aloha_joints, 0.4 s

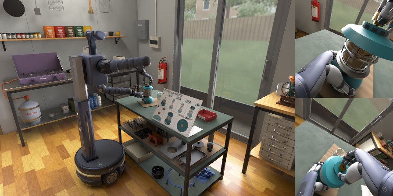R joints 99 34 -113 107 53 -72 99, 568 -132 961, 0 1 -100, 97 -24 0, 37, tips 15 21 124, 21 73 125, 4 72 125, -13 73 122, -27 75 109. L joints 18 -2 -51 77 -36 -42 124, 562 -122 787, 43 -70 -57, -85 -53 0, 96, tips 16 19 120, 22 -112 121, 5 -114 122, -12 -111 119, -28 -103 103. Torso joints 719. Base. Camera -606 -1650 1503, 57 74 -35, 79 -61 -1
[0.308, -0.032, -0.892, 1.336, -0.622, -0.739, 2.173, 1.00, 0.016, 0.019, 0.120, 0.022, -0.112, 0.121, 0.005, -0.114, 0.122, -0.012, -0.111, 0.119, -0.028, -0.103, 0.103, 1.735, 0.590, -1.979, 1.874, 0.927, -1.249, 1.725, 0.38, 0.015, 0.021, 0.124, 0.021, 0.073, 0.125, 0.004, 0.072, 0.125, -0.013, 0.073, 0.122, -0.027, 0.075, 0.109, 0.719, 0.000, 0.000, 0.000]

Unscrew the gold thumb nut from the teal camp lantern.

[0.309, -0.036, -0.892, 1.329, -0.632, -0.739, 2.177, 1.00, 0.012, 0.012, 0.121, 0.020, -0.109, 0.122, 0.006, -0.106, 0.124, -0.012, -0.106, 0.121, -0.029, -0.104, 0.102, 1.668, 0.340, -1.899, 1.585, 1.196, -1.732, 2.346, 0.36, 0.015, 0.023, 0.124, 0.021, 0.072, 0.125, 0.004, 0.070, 0.125, -0.013, 0.070, 0.122, -0.027, 0.073, 0.109, 0.719, 0.000, 0.000, 0.000]
